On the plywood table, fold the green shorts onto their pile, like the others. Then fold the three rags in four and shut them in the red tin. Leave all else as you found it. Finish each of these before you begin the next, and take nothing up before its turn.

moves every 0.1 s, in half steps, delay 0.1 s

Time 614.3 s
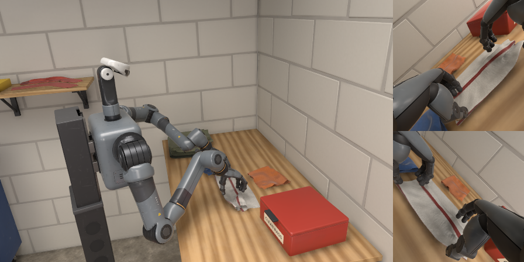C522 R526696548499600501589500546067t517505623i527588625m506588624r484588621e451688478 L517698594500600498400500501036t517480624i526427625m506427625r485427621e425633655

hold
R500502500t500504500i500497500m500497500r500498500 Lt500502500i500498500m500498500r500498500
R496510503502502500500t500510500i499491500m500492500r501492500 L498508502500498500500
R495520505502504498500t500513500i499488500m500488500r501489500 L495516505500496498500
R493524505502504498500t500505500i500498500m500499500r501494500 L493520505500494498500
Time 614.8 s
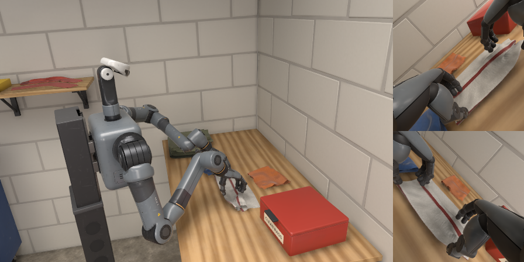C522 R526698549500600502590499544051t517513623i527580625m506581624r484581621e450689477 L516699595501600498400501500039t517481624i526425625m506425625r485425621e424635655

R491524507500504498500t501517498i499492499m500496499r500495500 L495520505500494498500
R493526507500506498500t500501500i500497500m500496500r500497500 L495522505500494498500
R493526505502506498500t500501500m500495500 L495520505500494498500
R493526505502504498500t500500501i500499500m500500501 L495520505500494498500
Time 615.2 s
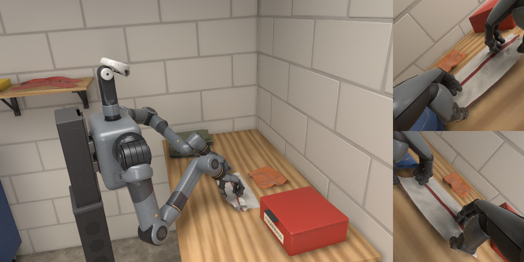C522 R524703550501600502591498541039t517520623i526575624m506576624r485576621e446689477 L515704596502600498400502495040t517481624i526425625m506425625r485425621e422638655

R493522505502504498500t501516497i499491499m500498499r500496500 L494518503502494498500
R497514504t500499500i500499500m500499500r500499500 L496512503
R498506502i500502500
hold
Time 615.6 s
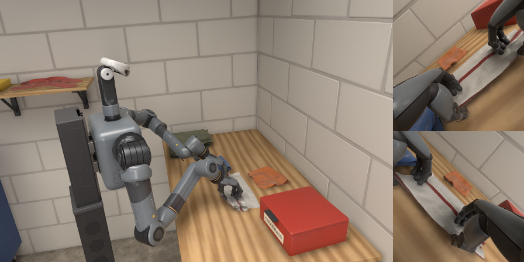C522 R523707551502600503592497539035t517523623i526573624m506575624r485574621e444689477 L514707597503600499400503492040t517481624i526425625m506425625r485425621e422640654

hold
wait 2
R502498498
hold
hold
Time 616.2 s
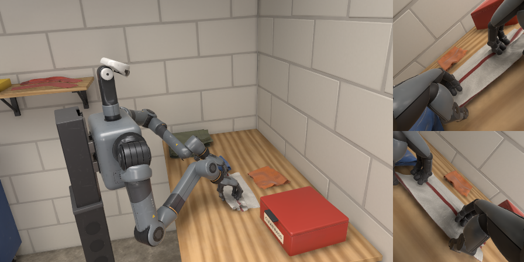C522 R524706551503600503592497539040t517519623i526575624m506575624r485575621e444689477 L514706597503600499400503492040t517481624i526425625m506425625r485425621e422640654

hold
R500508500 L500506500
R500514500 L500514500
R500516500 L500518500
R500516500 L500516498
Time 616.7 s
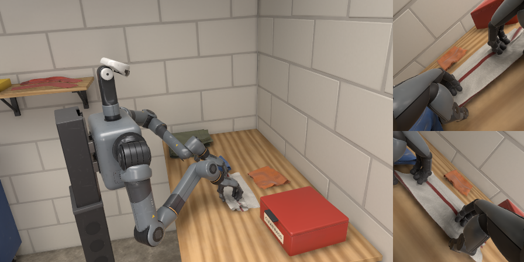C522 R524708551502600503592497539040t517519623i526575624m506575624r485575621e443689476 L515708597503600499400503492040t517481624i526425625m506425625r485425621e422641654

hold
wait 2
Rt500499501 Lm500499500
Rt500502500i500498500m500498500r500497500 Lt500497500i500502500m500502500r500503500
R502508500500500500500t500504500i500496500m500496500r501494500 L502506502t500495500i500504500m500505500r500505500
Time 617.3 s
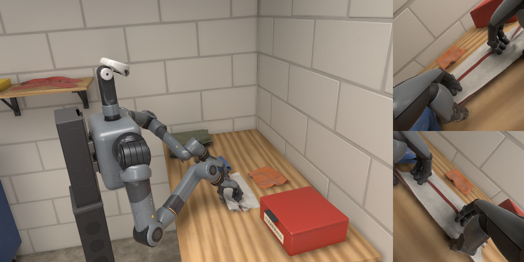C522 R524709551503600503592496539040t517519623i526575624m506575624r485575621e443689476 L515709596504600499400503492040t517481623i526425624m506425624r485425621e422642653

R504508501500500498500t500505500m500496500 L504506501i500504500r500505500
R506508501i500496500m500496500r501494500 L506506501t500495500i500504500m500505500r500505500
R508510503502500498500i500496500m500496500r501494500 L508506501t500496500i500504500m500504500r500506500
R510510503t500506500m500496501r501494500 L508506501t500496500i500504500m500504500r500506500
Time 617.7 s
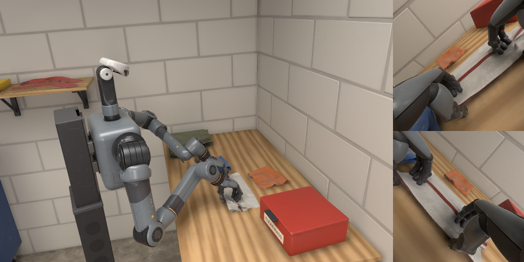C522 R524709551504600503592495539035t516519624i526571624m506571624r486568621e443689476 L515709596503600499400503493031t517477624i526430624m506431624r485431621e422642653

R508510503i500496500m500496500r501494499 L508506501t500495500i500504500m500504500r501506500
R508510503500500498500t501507499i500497500m500495500r501494499 L508506503500500500500t500495500i500504500m500504500r501506500
R510510503501500496500t501508500i500496501m500495500r501494500 L508506503500500498500t500495500i500504500m500504500r501506500
R510510503t501509499i500496500m500495500 L508506503t500495500i500504501m500504501r501506500
